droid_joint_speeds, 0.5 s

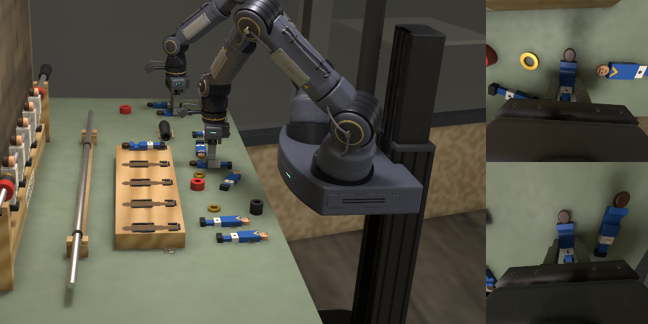R joints 33 39 -9 80 -13 49 -39, 434 -531 18, -1 0 -100, 12 -99 0, 29. L joints -31 56 13 101 -40 44 66, 368 -77 17, 0 0 -100, -12 -99 0, 29. Torso joints 538. Base. Camera 638 1759 779, -18 -91 -38, -98 17 6

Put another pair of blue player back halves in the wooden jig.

[-0.10, -0.12, -0.01, 0.06, -0.02, 0.08, 0.08, 1.00, 0.01, -0.11, 0.05, 0.00, 0.06, 0.11, -0.06, 1.00, 0.000, 0.000, 0.000, 0.000]
